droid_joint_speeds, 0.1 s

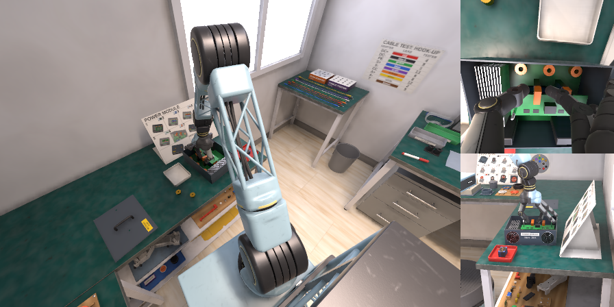R joints 11 38 0 109 9 34 -32, 683 -98 81, 2 9 -100, 97 22 4, 31, tips 0 -28 176, 30 126 156, 0 26 178, -30 116 165. Torso joints 479. Camera 6 160 861, 57 -38 -73, -55 -84 0

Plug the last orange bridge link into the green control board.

[-0.15, -0.04, -0.09, 0.05, -0.10, 0.01, 0.09, 0.80, 0.000, 0.000, 0.000, 0.000, 0.000, 0.000, 0.000, 0.000, 0.000, 0.000, 0.000, 0.000, 0.000]
